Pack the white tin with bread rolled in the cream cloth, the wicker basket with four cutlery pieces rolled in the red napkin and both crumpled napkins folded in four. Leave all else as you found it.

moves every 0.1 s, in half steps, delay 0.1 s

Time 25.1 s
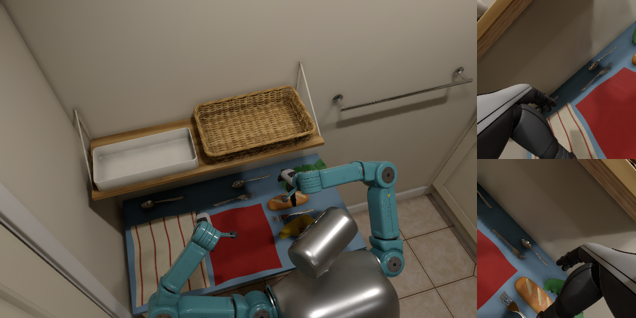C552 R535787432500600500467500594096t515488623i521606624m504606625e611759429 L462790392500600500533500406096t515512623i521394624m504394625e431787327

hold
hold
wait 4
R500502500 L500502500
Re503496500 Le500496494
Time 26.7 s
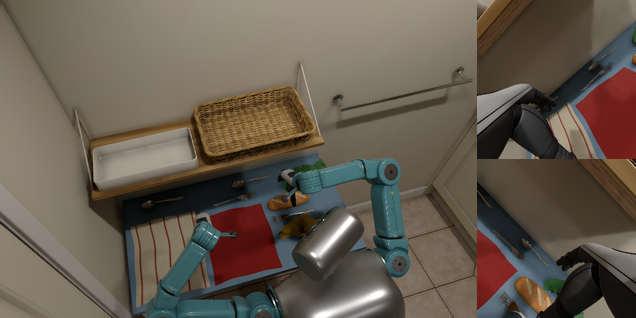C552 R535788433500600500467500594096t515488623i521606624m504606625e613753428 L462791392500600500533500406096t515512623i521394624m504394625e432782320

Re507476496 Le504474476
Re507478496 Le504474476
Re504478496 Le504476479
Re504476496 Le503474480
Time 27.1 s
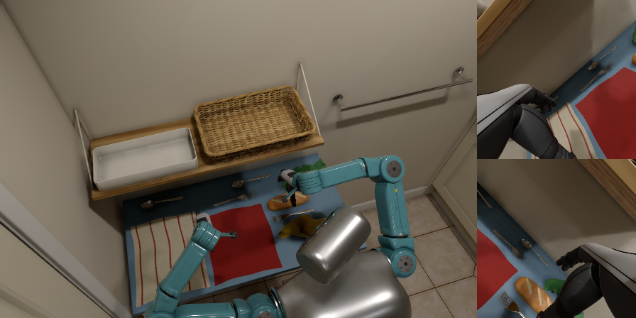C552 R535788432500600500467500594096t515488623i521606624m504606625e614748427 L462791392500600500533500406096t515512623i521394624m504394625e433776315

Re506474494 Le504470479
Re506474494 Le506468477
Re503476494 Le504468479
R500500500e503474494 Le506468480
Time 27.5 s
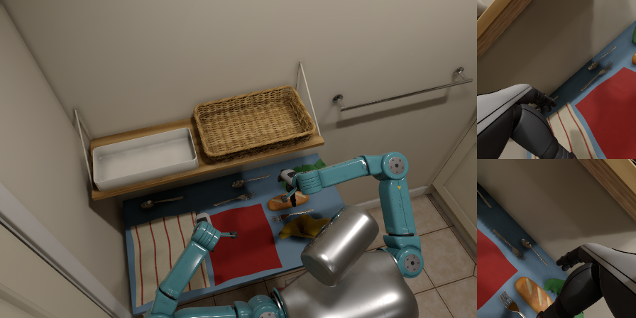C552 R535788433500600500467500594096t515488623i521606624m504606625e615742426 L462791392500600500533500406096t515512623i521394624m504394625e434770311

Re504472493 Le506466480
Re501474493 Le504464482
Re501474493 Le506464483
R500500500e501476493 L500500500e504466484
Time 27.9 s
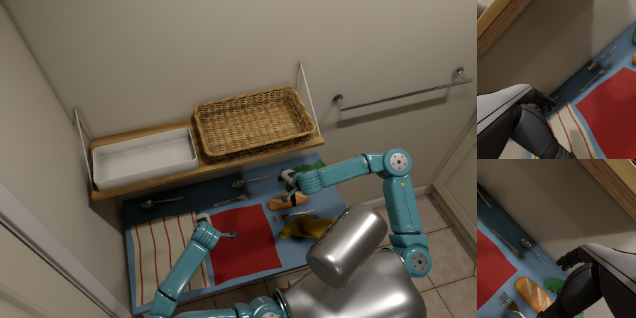C552 R535788432500600500467500594096t515488623i521606624m504606625e615737424 L462791392500600500533500406096t515512623i521394624m504394625e435762307

Re500480494 Le503470489
Re500480494 L500498500e503472489
R500498500e500478494 Le504472490
Re500480494 Le503470492
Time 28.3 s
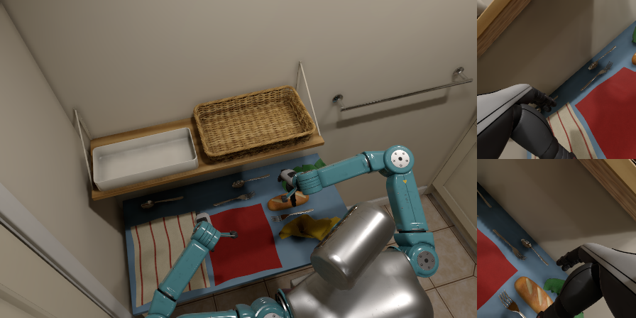C552 R535788432500600500467500594096t515488623i521606624m504606625e615732423 L462790392500600500533500406096t515512623i521394624m504394625e435756305

Re499484496 L500498500e501476493
R500500500e500488497 Le501482496
Re500490497
R500498500 L500498500
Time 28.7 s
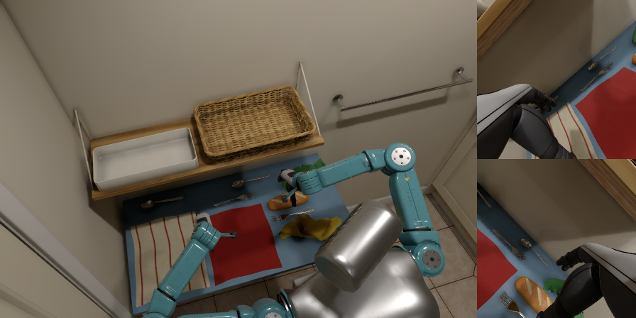C552 R535788432500600500467500594096t515488623i521606624m504606625e615729422 L462790392500600500533500406096t515512623i521394624m504394625e436752304

hold
hold
hold
hold
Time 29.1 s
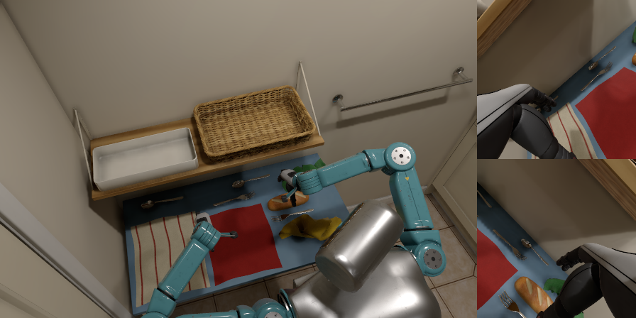C552 R535788432500600500467500594096t515488623i521606624m504606625e615729422 L462790392500600500533500406096t515512623i521394624m504394625e436751304

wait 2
E499503
E498520
E495549
E492583
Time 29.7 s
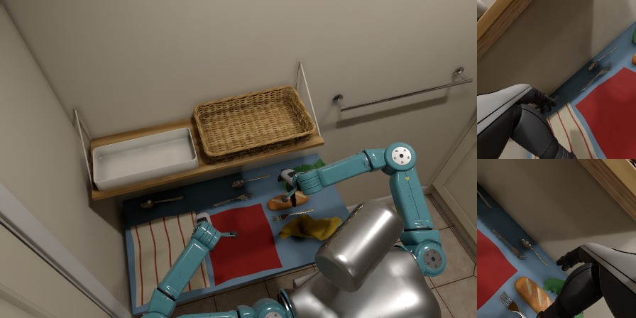C552 R535787432500600500467500594096t515488623i521606624m504606625e615729422 L462790392500600500533500406096t515512623i521394624m504394625e436751304

E490614
E488634
E487643
E487638
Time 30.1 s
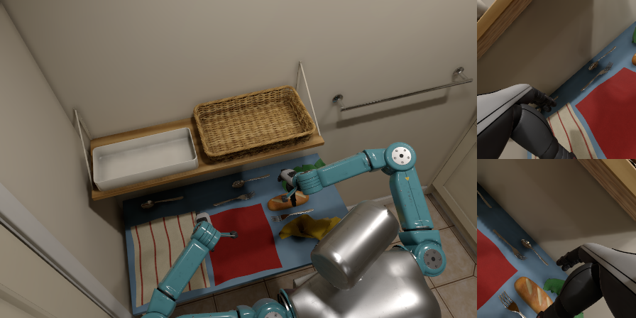C552 R535787432500600500467500594096t515488623i521606624m504606625e615729422 L462790392500600500533500406096t515512623i521394624m504394625e436751304

E489621
E492592
E495557
hold
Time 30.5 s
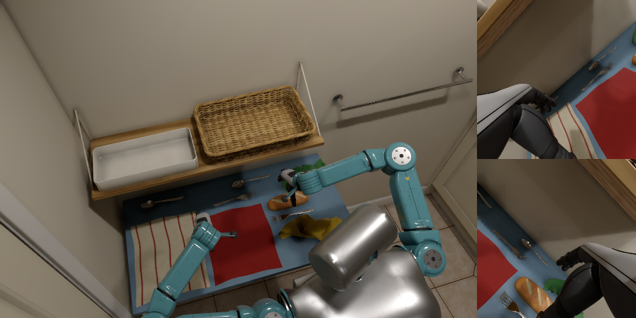C552 R535787432500600500467500594096t515488623i521606624m504606625e615729422 L462790392500600500533500406096t515512623i521394624m504394625e436751304

hold
hold
hold
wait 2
R522500502 L505504504
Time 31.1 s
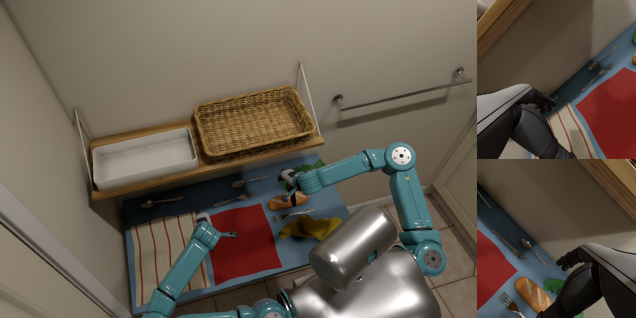C552 R535787432500600500467500594096t515488623i521606624m504606625e615729422 L462790392500600500533500406096t515512623i521394624m504394625e436751304

R543500504500498500500 L508508509
R555500506 L513510513
R553502505500498500500 L513510516t500499500i500501500
R553502505500496500500 L513512516m500501500
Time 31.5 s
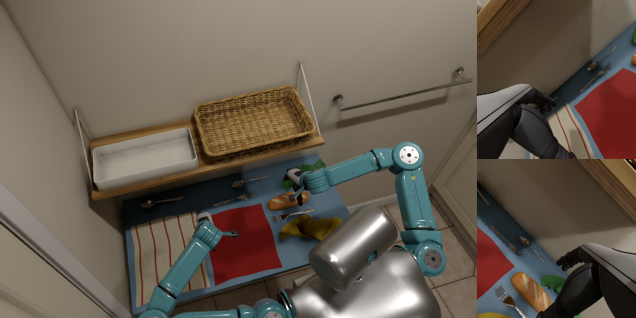C552 R544787433500600500466500594096t515488623i521606624m504606625e626730423 L464792394500600500533500406096t515512623i521394624m504394625e436751307

R556502505 L516512516500502500500
R560502506e563500493 L519512518i500499500
R560502506498498499500 L522512521i500500501m500501500
R563502505498496499500 L523514522
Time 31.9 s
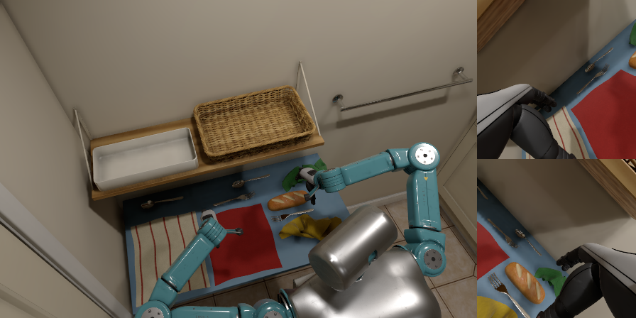C552 R556788434500600500464500593096t515488623i521606624m504606625e639731422 L467794397500600500532500405096t515511623i521395624m504395625e435749313

R567502504500496500500 L526516525
R570502503500496500500 L531518528
R570504503500496500500 L534518531502502501500t500499500m500501500
R571504502498496499500e575516469 L537520533e508488550
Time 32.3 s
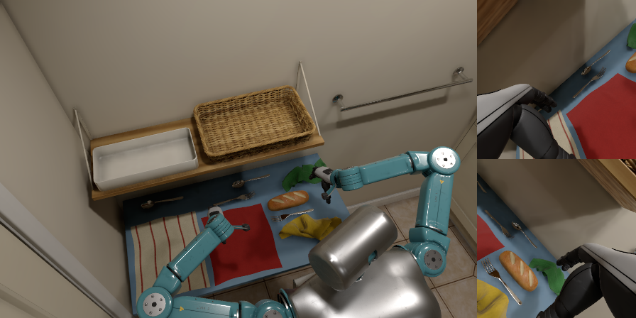C552 R570788435499600500461500592096t515488623i521606624m504606625e655735418 L473798403500600500532500405096t515511623i521396625m504395625e436748322

R575504500500496497500e577518463 L542520537t500499501i500501501m500501500e513486560
R578504500501496498500e581524455 L552522543500502500500e518490572
R581506500500496500500 L563526550m500501500e527496587
R585506498500496500500 L571526556e534498593
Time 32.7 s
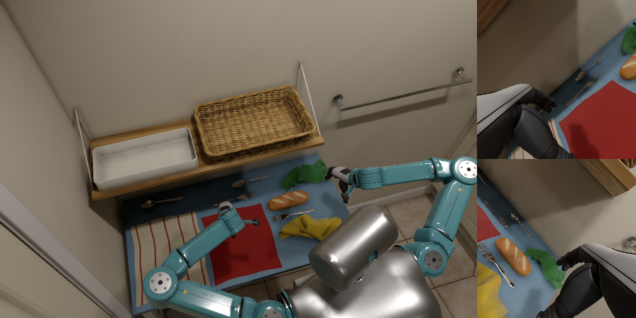C552 R586789435500600501458499591096t515488623i521606624m504606625e672740408 L483802411499600500531500405096t515510624i521397625m504396625e440746338

R590508494498494499500 L575528560501502498500t500499500i500501500m500501500e546504598
R594506493500494500500 L583528563e555502597
R594508490500494500500 L587530564t500499500m500501500
R589510490498494499500 L589528566500502500500m500501500
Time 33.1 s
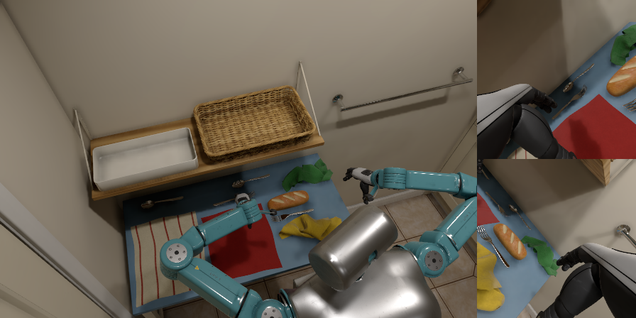C552 R605791434500600500455499589096t515488623i521606624m504606625e689751391 L499809424500600500530500405096t515509624i521398625m504397625e451747358

R581510490498496499500 L585528563t500499500i500501500m500502500
R569506492500496500500 L581528562m500501500
R556506492 L578528557503502500500m500501500e575516563
R538504495 L572526552503504500500
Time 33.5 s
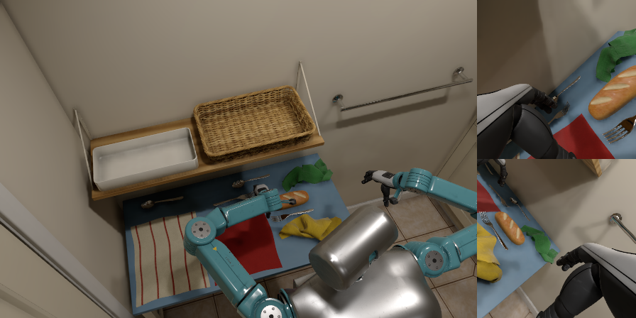C552 R621792432499600500451499587096t515488623i521606624m504606625e696761375 L517815437500600499529499404094t515508624i521399625m504398625e467751374

R523502498498498499500 L563524547t500499500i500501500m500501500
R510502500 L554524542
L547522537500502500500
R500500500 L540520530
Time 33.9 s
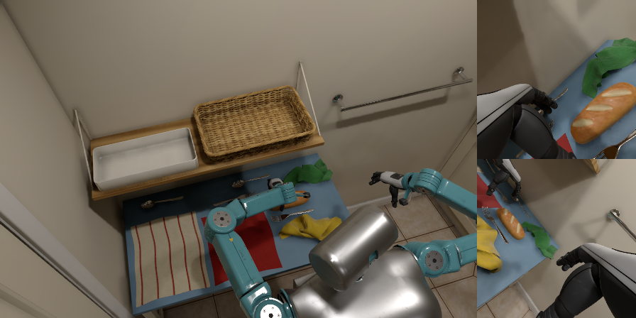C552 R625793431500600500450500587096t515488623i521606624m504606625e697762372 L530820447500600500527500404092t516507624i521400625m504399625e480755382

L534520525m500501500
L527518520503502500500
L524518518
L520518517e528508510
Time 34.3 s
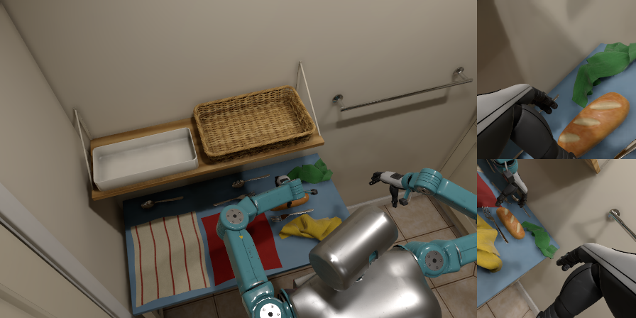C552 R625793431500600500451500587096t515488623i521606624m504606625e697762372 L537824452500600500526500403091t516506624i521400625m504400625e487759384

L518516515500502500500t500499500i500501500
L517514514
L517512511
L511508506
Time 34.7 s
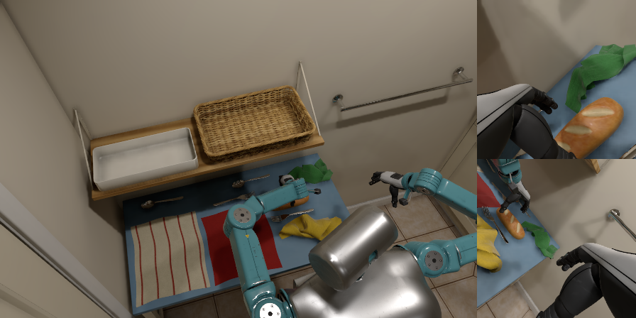C552 R625793431500600500451500587096t515488623i521606624m504606625e697763372 L541828455500600500525500403090t516505624i521401625m504400625e492761386

hold
hold
hold
L500508503t499499500m500502500
L501516506t499498500i500502500m500503500
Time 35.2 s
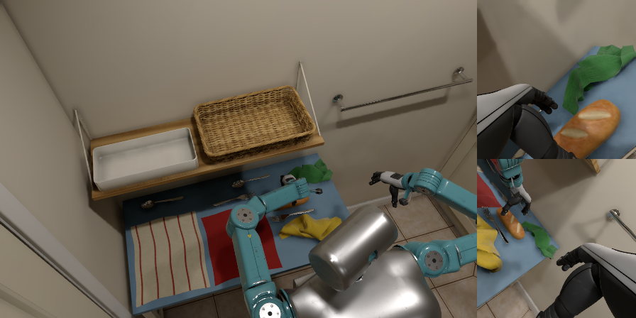C552 R625793431500600500451500587096t515488623i521606624m504606625e697763372 L542829456500600500525500403089t515505624i521401625m504401625e493762386

L501522506500498500500
L501524506t500498500i500501500m500501500
L502526504t500499500e504528498
L500526503e503532497
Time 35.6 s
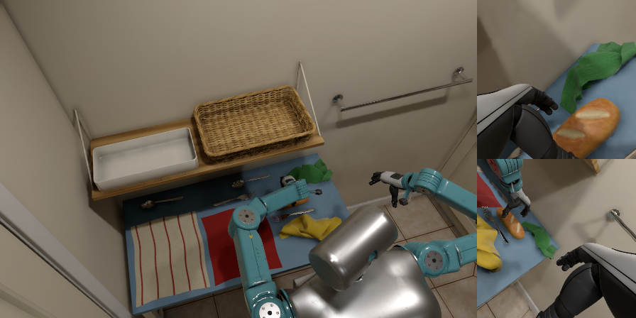C552 R625793431500600500451500587096t515488623i521606624m504606625e697763372 L542833457500600500526500403085t515503624i521403625m504403625e495766386

L500526500e501532496
L500524500e502528494
L500524500e503526497
L500522500e503524497
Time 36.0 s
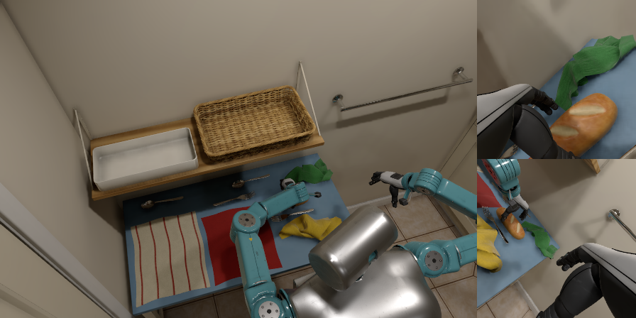C552 R625793431500600500451500587096t515488623i521606624m504606625e697763372 L542838457500600500526500403085t515503624i521403625m504403625e495772385

L500520500e501522496
L500516500501498498500e502520494
L501512498e502520494
L500510500500500500500e501516496
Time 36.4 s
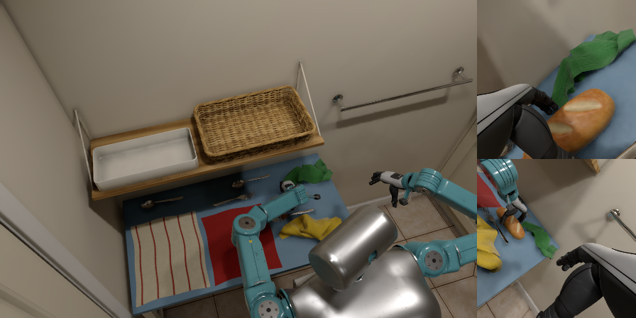C552 R625793431500600500451500587096t515488623i521606624m504606625e697762372 L542842457500600500527500404085t515503624i521403625m504403625e496776384

Le500510497
L500502500
hold
hold
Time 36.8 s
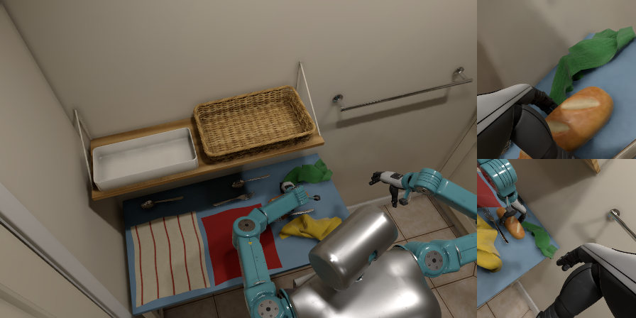C552 R625793431500600500451500587096t515488623i521606624m504606625e697763372 L542843457500600500526500404085t515503624i521403625m504403625e496778384

hold
Lt500493500i500506500m500506500
Lt500487500i500512500m500512500
Lt500487500i500512500m500512500
Lt500487500i500512500m500512500
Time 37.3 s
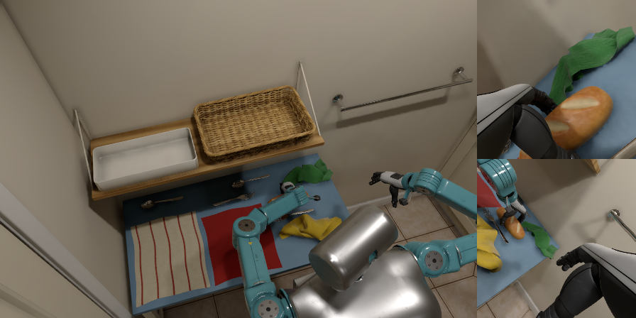C552 R625793431500600500451500587096t515488623i521606624m504606625e697763372 L542843457500600500526500404067t515494624i521412625m504412625e496778384

Lt500498500i500501500m500499500
L500500500t500493500i500502500m500499500
Lt500490500i500503500
Lt501492500m500502500
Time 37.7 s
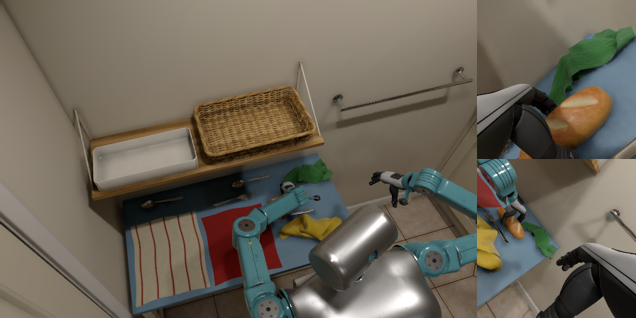C552 R625793431500600500451500587096t515488623i521606624m504606625e697763372 L542843457500600500526500404065t515492624i521413625m504412625e496778384

Lt501492500i500507500m500504500
Lm500505500
Lt500492500i500507500
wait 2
L500488500
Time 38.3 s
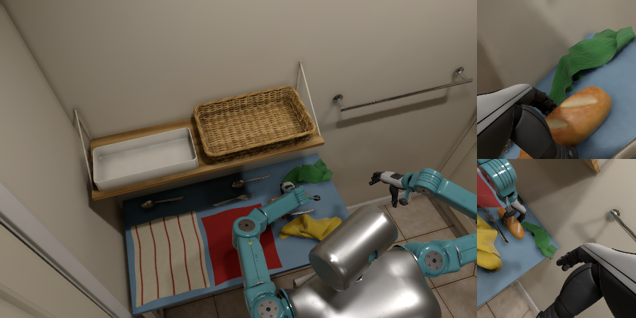C552 R625793431500600500451500587096t515488623i521606624m504606625e697763372 L542843457500600500526500404060t515490624i521415625m504415626e496778384

L500476500
L498470499
L498470499t501491500i500506500m500503500
L498472499
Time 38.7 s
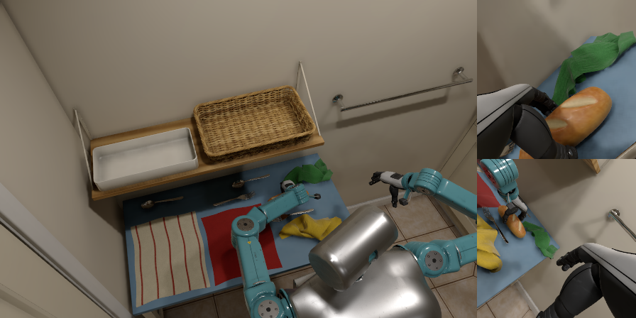C552 R625793431500600500451500587096t515488623i521606624m504606625e697763372 L542838456500600500527500404059t515489624i521416625m504415626e494775384

L498474499
L496474499
L496476499
L495480496
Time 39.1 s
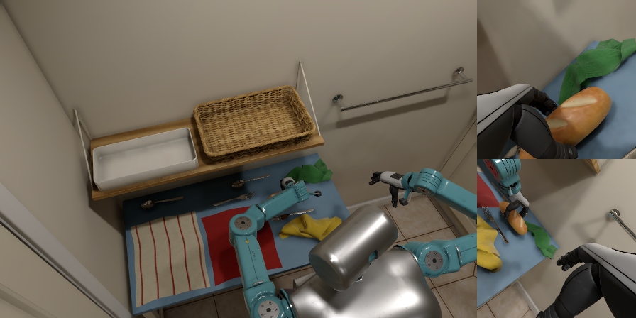C552 R625793431500600500451500587096t515488623i521606624m504606625e697763372 L542833456500600500527500404057t515488625i521416625m504416626e493773384

L494482495
L485482490
L476482482e468482494
L464482475
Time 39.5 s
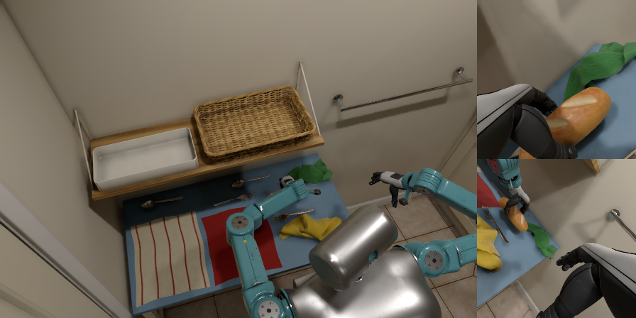C552 R625793431500600500451500587096t515488623i521606624m504606625e697763372 L539829455500600500526500404056t515488625i521417625m504416626e488770384

L452484470
L443486466
L437486460t500492499i499506500m500504499
L431488458
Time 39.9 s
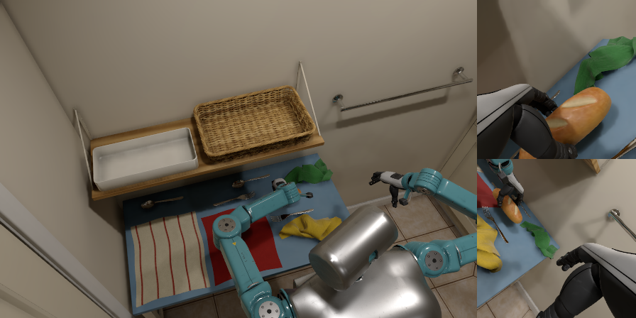C552 R625793431500600500451500587096t515488623i521606624m504606625e697763372 L529826448500600501526501404056t515487625i521417625m504417626e475768378

L428492458e432486459
L429496460
L430498463
L425500462
